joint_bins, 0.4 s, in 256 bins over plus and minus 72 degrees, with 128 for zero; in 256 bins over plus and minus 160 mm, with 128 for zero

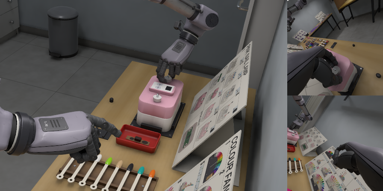R joints -34 23 127 66 -38 -53, 329 -200 293, 35 33 -88, 64 60 48, 0, tips 32 78 95, 26 110 122, 5 41 64, -11 37 59, -27 36 54. L joints 21 27 39 50 -94 -144, 325 465 115, 0 1 -100, 46 89 1, 36, tips 16 -21 124, 23 -73 125, 5 -71 124, -12 -42 60, -27 -38 55. Torso joints 700. Base. Camera 539 -686 759, -21 82 -53, 95 30 10

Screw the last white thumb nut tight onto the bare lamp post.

128 128 128 128 128 128 0 128 128 128 128 128 128 128 128 128 128 128 128 128 128 128 119 133 139 146 136 151 93 128 126 128 128 129 128 128 129 129 128 129 131 128 128 129 128 128 128 128
